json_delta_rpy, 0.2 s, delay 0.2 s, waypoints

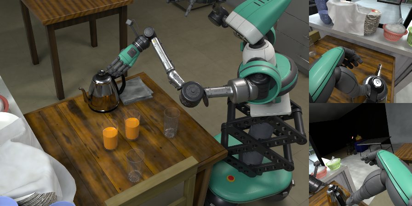R 508 -92 424, 55 70 -46, 83 -41 37, 96, tips 15 -12 123, 21 106 124, 4 106 125, -13 107 122, -28 104 102. L 749 224 254, 67 -2 -74, -10 -99 -6, 57, tips 15 -11 124, 21 -83 125, 4 -83 125, -12 -83 122, -28 -86 110. Camera 348 1511 1198, 11 -75 -65, -98 -19 5

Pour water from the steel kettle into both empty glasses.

{"right": {"position": {"x": -0.3, "y": 0.0, "z": 0.5}, "rotation": {"roll": 0.0, "pitch": 0.0, "yaw": 0.1}}, "left": {"position": {"x": 17.5, "y": -21.2, "z": -8.8}, "rotation": {"roll": 2.3, "pitch": 3.8, "yaw": 2.1}, "thumb": {"thumb_x": 0.0, "thumb_y": 0.1, "thumb_z": 0.0}, "index": {"index_x": 0.0, "index_y": 0.2, "index_z": 0.2}, "ring": {"ring_x": 0.0, "ring_y": 0.2, "ring_z": 0.0}, "little": {"little_x": 0.0, "little_y": 0.1, "little_z": 0.0}}}
